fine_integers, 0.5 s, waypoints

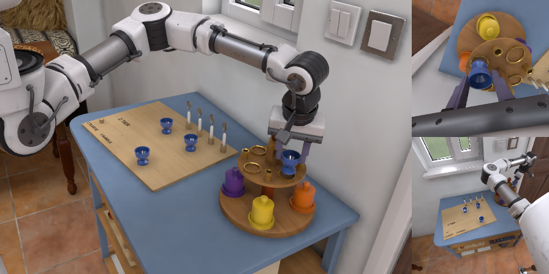R 718 -263 189, 22 13 -97, -50 87 0, 43. Base. Camera 96 -630 644, 59 62 -51, 73 -68 3
71755,-26334,18920,-7469,27931,975,4300,0,0,0

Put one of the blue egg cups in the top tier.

71745,-26257,18072,-7470,27919,938,3379,-7,20,0
